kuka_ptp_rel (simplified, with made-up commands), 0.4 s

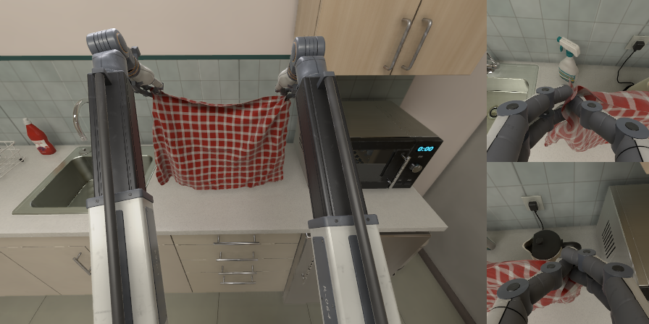R joints -12 121 264 -2 -75 92, 797 -15 474, 71 12 -69, 17 -99 0, 0, tips 0 -4 146, 12 1 147, -12 8 146. L joints 26 124 240 12 -80 76, 715 443 482, 70 12 -71, 17 -98 1, 0, tips 0 10 145, 12 -4 146, -12 -4 146. Torso joints 691. Camera 46 15 763, 76 13 -63, 16 -99 0

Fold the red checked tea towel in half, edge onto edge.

R: PTP_REL {A1 -0.04, A2 0.05, A3 0.0, A4 -0.03, A5 -0.05, A6 0.04}
L: PTP_REL {A1 0.07, A2 0.08, A3 -0.8, A4 0.05, A5 -0.09, A6 -0.05}
